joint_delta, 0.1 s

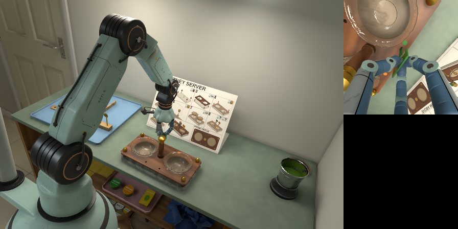R joints 5 31 106 2 38 -5, 470 -43 110, -2 1 -100, 100 -3 -2, 0, tips 0 -9 146, 6 5 145, -5 5 145. Torso joints 308. Base. Camera -315 -467 831, 74 36 -56, 48 -87 7

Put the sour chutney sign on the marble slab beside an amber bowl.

R502513485504515495500t500513493i487491491m514491490
